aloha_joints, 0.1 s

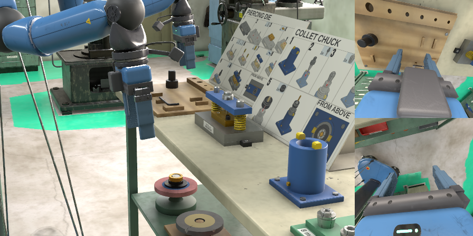R joints 8 19 88 1 -100 132, 574 -283 139, 13 -1 -99, 64 -76 9, 94. L joints 38 1 107 3 -103 3, 387 439 114, 11 3 -99, 63 -77 5, 60. Torso joints 830. Base. Camera 1061 -1270 489, -37 88 -29, 92 38 0
[0.655, 0.019, 1.876, 0.046, -1.793, 0.047, 0.63, 0.141, 0.340, 1.530, 0.011, -1.744, 2.299, 1.00, 0.830, 0.000, 0.000, 0.000]

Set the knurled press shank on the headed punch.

[0.783, 0.036, 1.841, 0.029, -1.812, 0.026, 0.63, 0.140, 0.340, 1.530, 0.010, -1.744, 2.299, 1.00, 0.830, 0.000, 0.000, 0.000]
